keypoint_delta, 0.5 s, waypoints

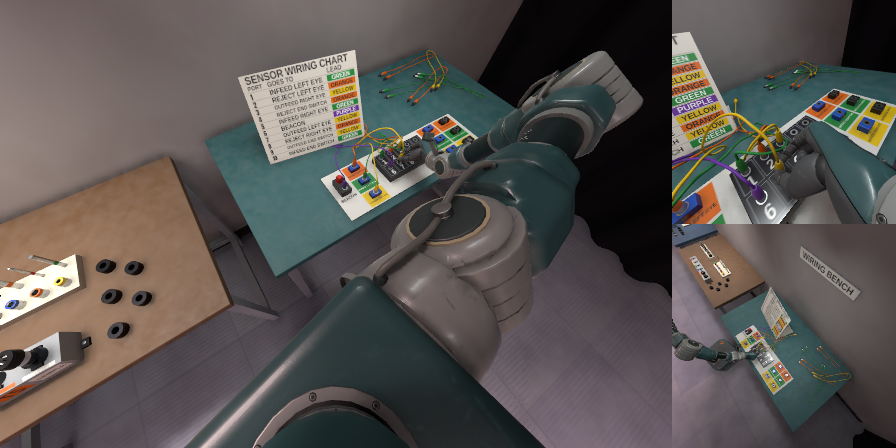R 247 645 594, -61 73 30, 45 1 89, 2, tips 14 35 123, 16 59 124, 7 45 63, -10 43 56, -22 42 51. Base. Head -44 64. Camera 720, 0 90 44, 100 0 0

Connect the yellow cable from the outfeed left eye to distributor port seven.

R500507499502501504498501496t504527488i505474488m500499500r500499499l500500500 B500500500 E500500
